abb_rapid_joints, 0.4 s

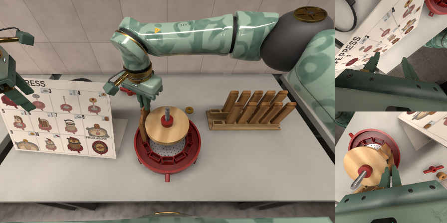R joints 100 -1 -99 81 -113 99 81, 434 67 1067, 1 0 -100, 51 86 0, 7. L joints 101 73 -87 112 138 -122 23, 403 373 1139, 0 -1 -100, -85 -52 1, 61. Torso joints 404. Base. Head -1 52. Camera 120 -1 1434, 62 -1 -79, -1 -100 0
T_ROB_R: MoveAbsJ [100.1,-0.6,-99.1,80.8,-113.2,98.5,80.8], vmax, fine, tool0;
T_ROB_R: g_MoveTo 6.8;
T_ROB_L: MoveAbsJ [101.5,73.1,-86.7,111.7,138.3,-121.9,22.7], vmax, fine, tool0;
T_ROB_L: g_MoveTo 60.6;
Set_torso [403.8];
Set_base [0.0,0.0,0.0];
Set_head [-0.8,51.9];

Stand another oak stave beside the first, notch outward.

T_ROB_R: MoveAbsJ [99.0,-0.5,-99.5,81.0,-113.7,97.6,81.3], vmax, fine, tool0;
T_ROB_R: g_MoveTo 0.0;
Set_base [0.0,-0.1,0.0];
